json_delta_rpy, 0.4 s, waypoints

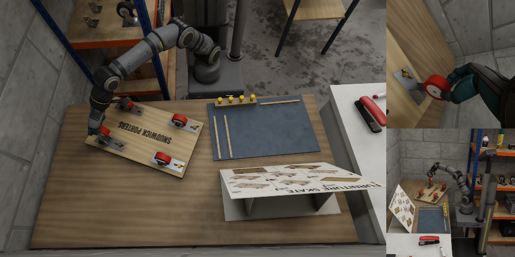R 471 -423 170, -14 -38 -92, 94 -33 -1, 19, tips 13 23 104, 20 54 105, 6 54 105. Base. Camera 842 -33 890, -44 -4 -90, 1 100 -5

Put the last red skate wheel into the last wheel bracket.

{"arm": {"position": {"x": -5.1, "y": -24.4, "z": -25.4}, "rotation": {"roll": 0.7, "pitch": -0.4, "yaw": -1.1}, "grip": 0.06, "thumb": {"thumb_x": 1.2, "thumb_y": 17.4, "thumb_z": -5.5}, "index": {"index_x": -1.4, "index_y": -9.6, "index_z": -2.9}, "middle": {"middle_x": -1.2, "middle_y": -9.5, "middle_z": -3.7}}, "base": {"forward": 0.0, "left": -0.1, "turn_left": 0.0}}
